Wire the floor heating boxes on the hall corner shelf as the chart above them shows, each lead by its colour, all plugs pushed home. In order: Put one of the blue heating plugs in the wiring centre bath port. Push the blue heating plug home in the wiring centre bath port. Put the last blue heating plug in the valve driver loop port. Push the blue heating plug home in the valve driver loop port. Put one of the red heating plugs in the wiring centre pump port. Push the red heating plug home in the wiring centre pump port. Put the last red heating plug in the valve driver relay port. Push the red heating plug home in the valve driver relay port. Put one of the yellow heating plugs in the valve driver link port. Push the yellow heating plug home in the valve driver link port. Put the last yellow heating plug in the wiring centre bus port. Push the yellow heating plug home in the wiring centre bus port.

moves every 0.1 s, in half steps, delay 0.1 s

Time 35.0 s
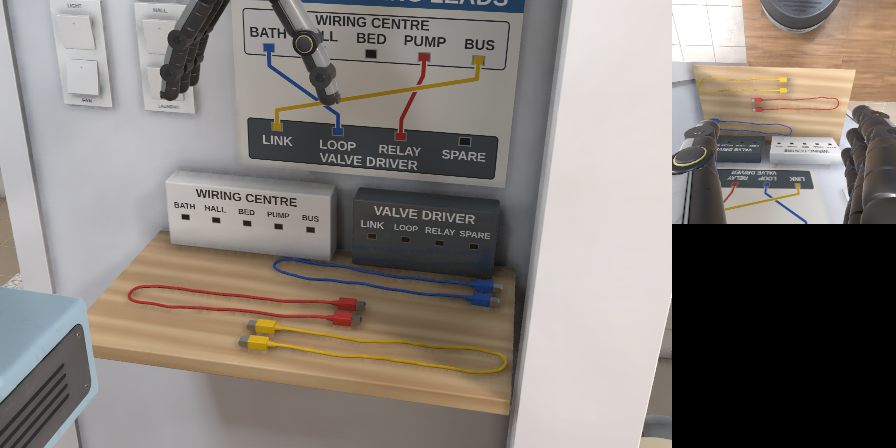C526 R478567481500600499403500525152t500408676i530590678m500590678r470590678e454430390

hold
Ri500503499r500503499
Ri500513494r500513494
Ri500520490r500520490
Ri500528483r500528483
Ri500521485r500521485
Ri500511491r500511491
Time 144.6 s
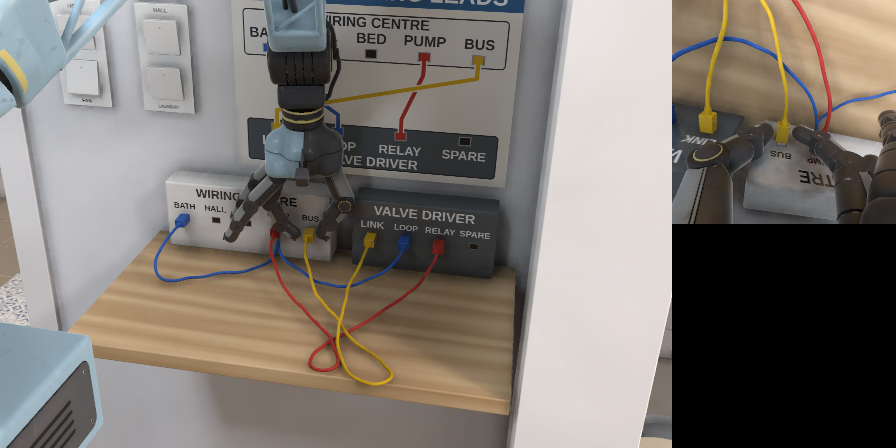C526 R492638528502599510400502506021t500476676i530613666m500520678r470612666e482488438

R496500493512504498500i500509493r500508495
R494500487521504500500i500507495r500506495
R493500482527504501500r500504497
R496500483527504501500r500502498
R493504482516502500500
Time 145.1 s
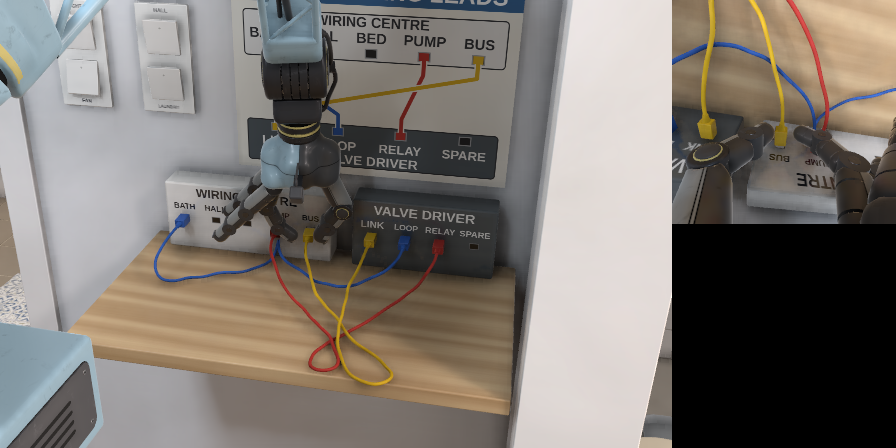C526 R491638525503597525400501510023t500476676i530624657m500522678r470621660e481483435

R493506482r500504496
R497506490
R500502497r500504496
Ri500500499r500505496
hold
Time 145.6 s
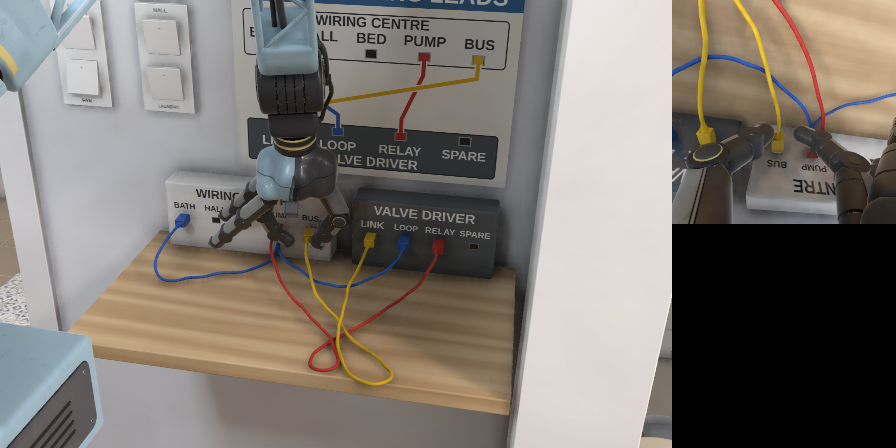C526 R490639523503595530401500510023t500476676i530624658m500522678r470622660e480480433

Rt500502500i500501499m500499500r500502498
Rt500505500m500495500
hold
Rt500505500m500495500
Rt500505500m500495500
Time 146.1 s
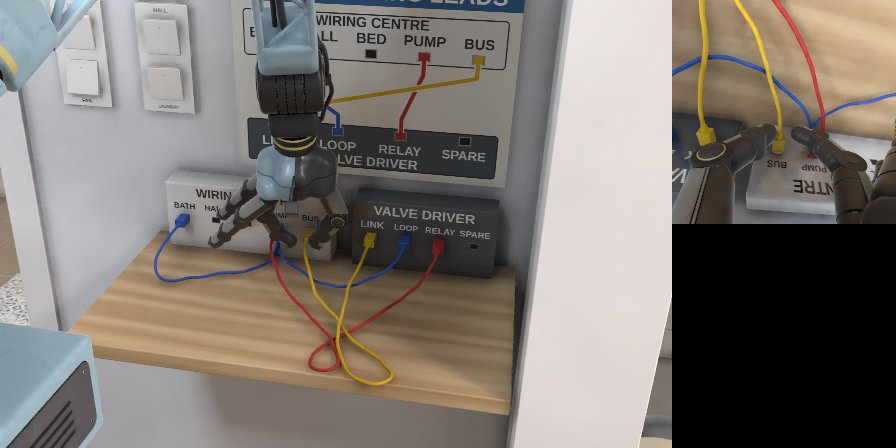C526 R490639523503596529401500510015t500480676i530625657m500518678r470624657e480480433

Rt500505500m500495500
Rt500505500m500495500
Rt500499500m500495500
Rm500495500
Rm500495500
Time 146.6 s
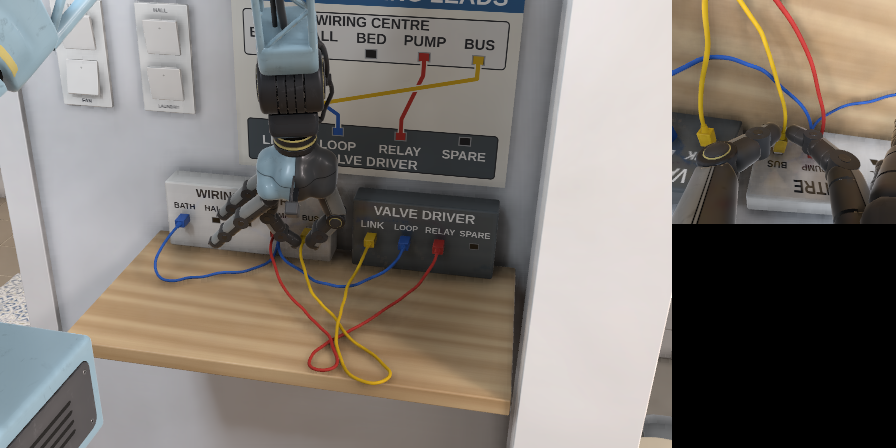C526 R490639523503596529401500510005t500483676i530625657m500511678r470624657e480480433

Rm500494500
R501500502t500504499i500499501m500496498
R501500504t500508498i500494505m500492496r500494505
R501500507i500493506r500493506
R502500512t500508497i500492506m500490495r500492506
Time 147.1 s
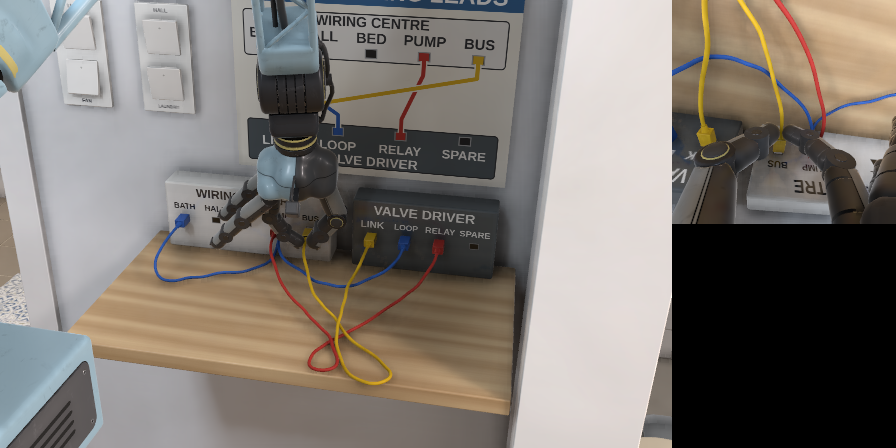C526 R490639523503596529401500510002t500483676i530622659m500508678r470622660e480480433

R503498516t500509497i500492506m500488495r500492506
R503498519t500510496i500492506m500487494r500492506
R501498517503500500500t500511496i500492505m500485493r500492505
R501500510t500512495i500492505m500483492r500492505
R500500503i500492505r500492505
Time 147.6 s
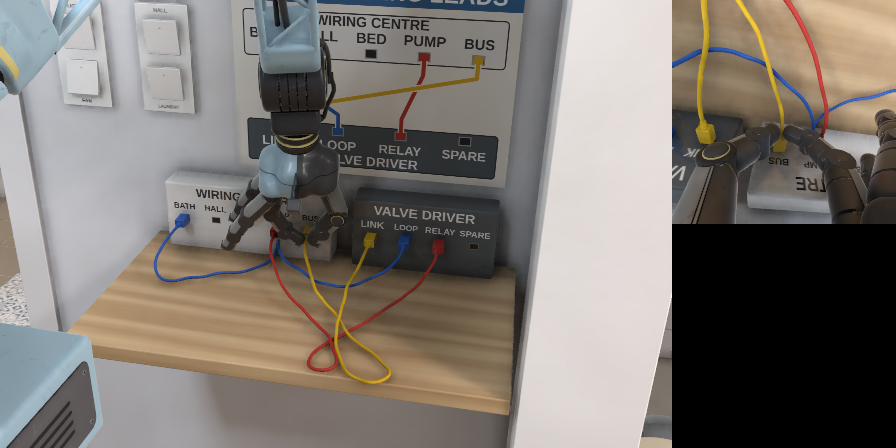C526 R491639525503596529401500511001t500484676i530609668m500508678r470609669e481481434

R497500497t500512495i500492505r500492505
R498500494i500492505r500492505
R498500494i500493504r500494503
R498500494
Ri500498501
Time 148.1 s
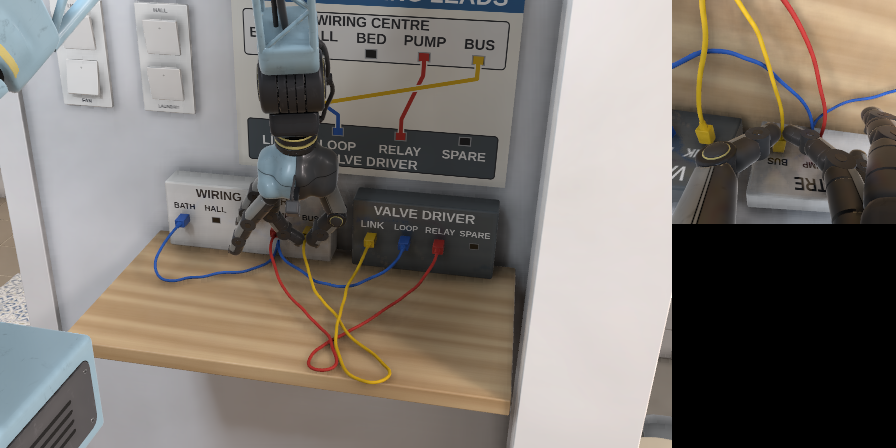C526 R491639524503595530401500510001t500484676i530598675m500508678r470598675e480481433

Ri500499500r500497501
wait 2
R500500497t500506497i500507496m500491495r500507496
R500500500t500496499i500517490m500507499r500517491
R499492498t500488500i500517490m500517500r500522487
R498484494t500487500i500516489m500519500r500519487
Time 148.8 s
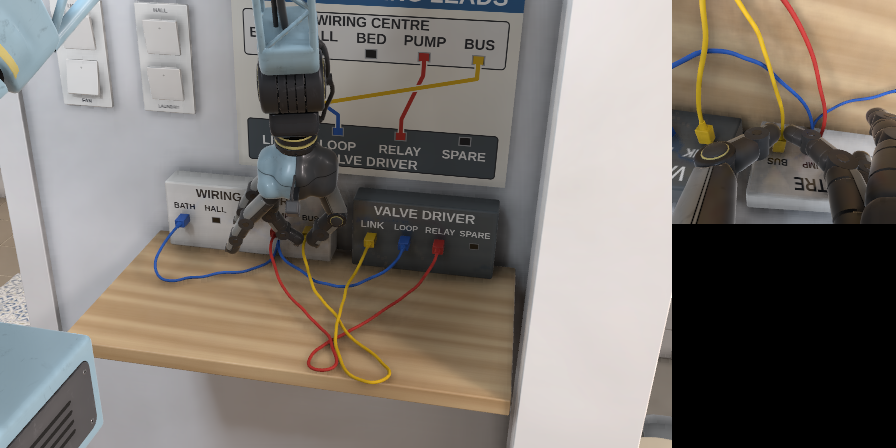C526 R490639524503595530401500510005t500482675i530607670m500511677r470606670e481481433

R498474491i500514489m500514501r500514489
R499466490t500495500m500506500
R501452486500502500500r500505496
R501440483
R501440483
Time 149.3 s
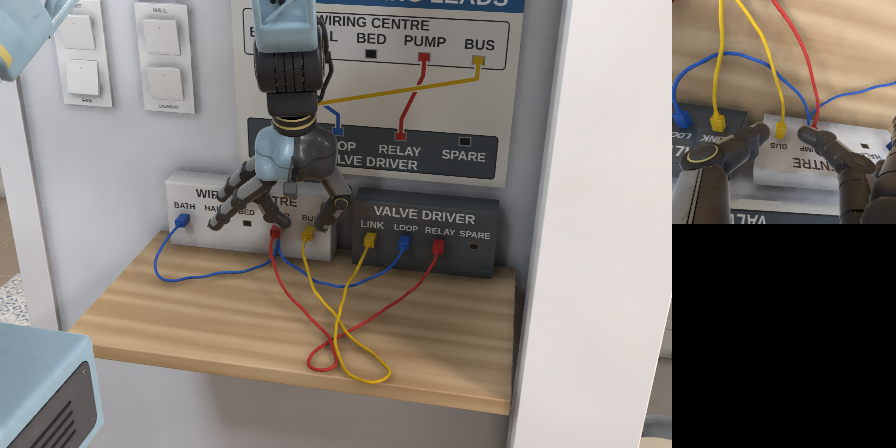C526 R490629521504595531401500511033t500471676i530624658m500527678r470625657e480475429

R502452487498502501500
R500472494
hold
hold
hold
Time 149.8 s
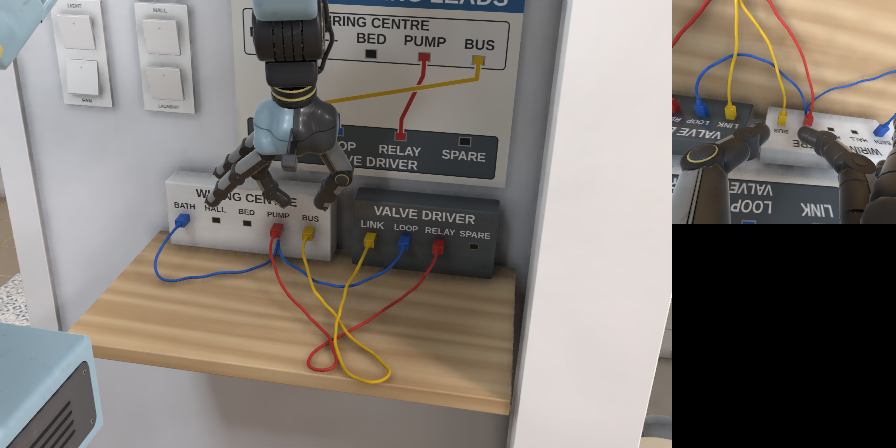C526 R490621519503595530401500512033t500471676i530624657m500527678r470625657e479468422

R494490484497500500500t500497500m500503500
R489480465494502500500t500494500m500506500
R483470449493502501500t500491500m500509500
R479466441490502501500t500489500m500511500
R479462434488504502500t500488500m500511500
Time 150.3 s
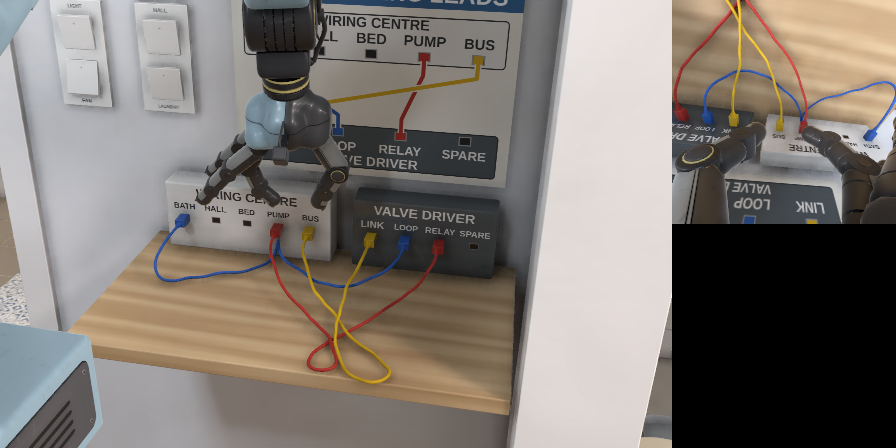C526 R488616511504596526401500513046t500465676i530624657m500534678r470625657e477463418

R476460431488504502500t500488500m500511500
R479462434488504502500t500488500m500511500
R483466439488504502500t500491500
R484472450491502502500m500505500
R488480463493502501500
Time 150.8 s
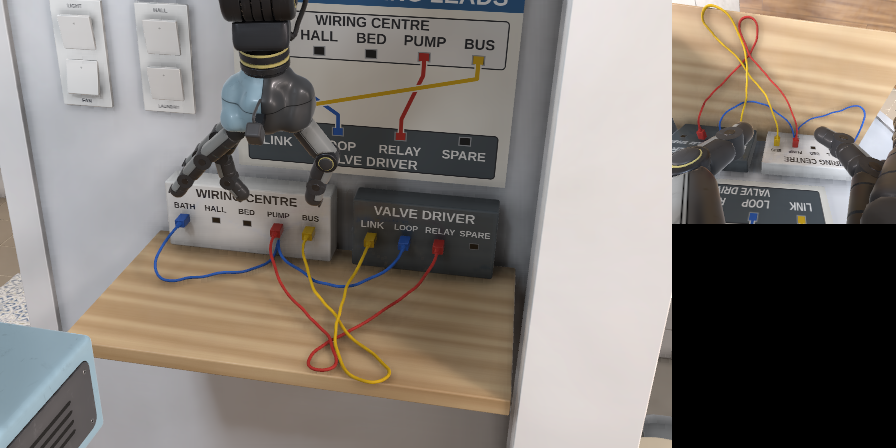C526 R483606494504598517401501517076t500449676i530624657m500549678r470625657e471452407

R493490480
hold
R501500502498500501500
hold
hold
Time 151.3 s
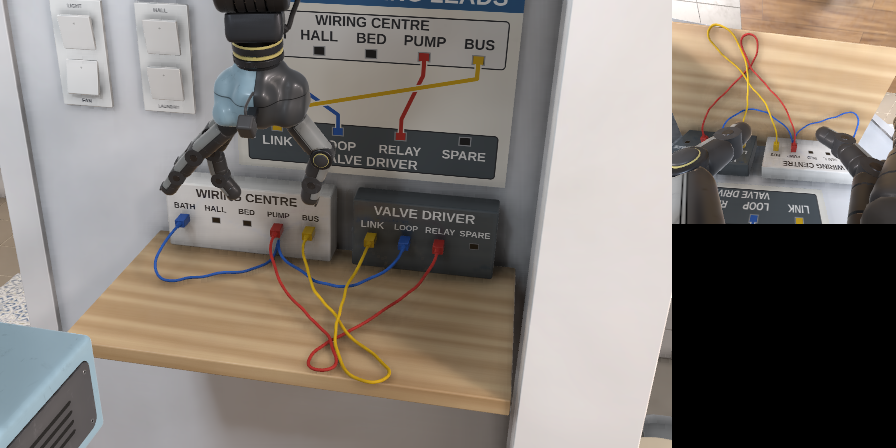C526 R481604490503599515402501517079t500448676i530624657m500550678r470625657e469449403

hold
hold
hold
hold
hold
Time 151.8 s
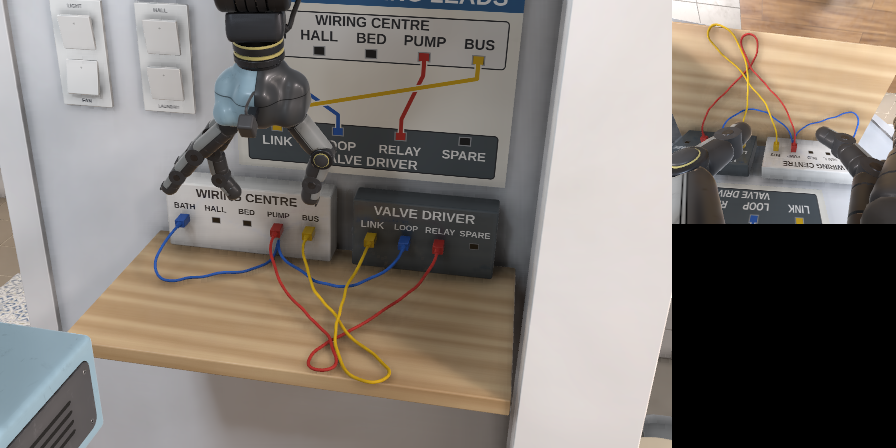C526 R481605490503599515401500517079t500448676i530624657m500550678r470625657e469449404

hold
hold
hold
hold
hold
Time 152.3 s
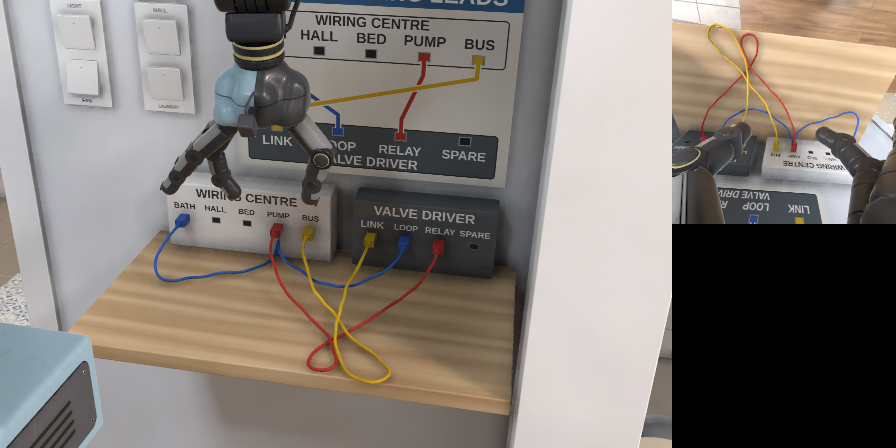C526 R481605490503599515401500517079t500448676i530624657m500550678r470625657e469449404

done
